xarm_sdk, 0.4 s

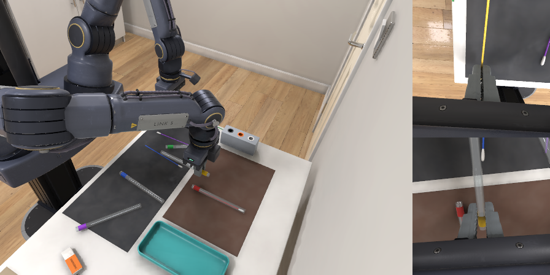R 544 48 44, -3 4 -100, 1 100 4, 11. L 324 244 37, 0 -1 -100, -1 -100 1, 1. Camera 752 -396 651, -29 65 -70, 88 46 6
right.set_servo_cartesian([544.1, 48.5, 44.2, 177.4, -2.0, 179.7])
right.set_gripper_position(83)
left.set_servo_cartesian([323.6, 244.4, 36.5, 179.6, 0.2, -0.4])
left.set_gripper_position(9)

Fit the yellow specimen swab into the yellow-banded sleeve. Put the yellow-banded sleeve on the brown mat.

right.set_servo_cartesian([533.6, 56.7, 64.9, 176.5, -12.6, 140.9])
right.set_gripper_position(0)
left.set_servo_cartesian([326.7, 225.6, 89.9, 171.7, 6.4, 1.6])
left.set_gripper_position(1)
